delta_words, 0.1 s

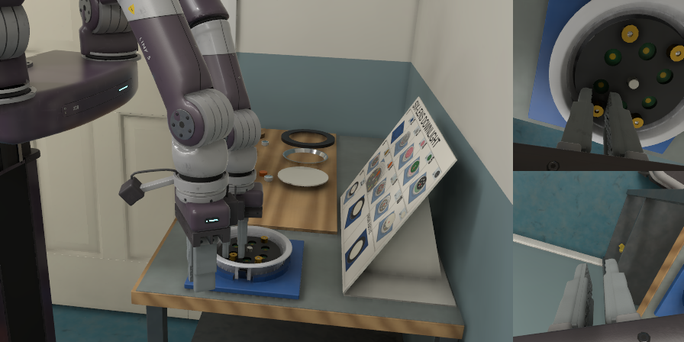R -60 416 673, 1 100 0, -36 0 93, 17. L -23 503 911, 0 100 -1, 100 0 3, 17. Base. Camera 553, 1 36 93, 100 -4 0

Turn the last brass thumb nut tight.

R right 0 L left 4 near 1 ccw 24 B500500500
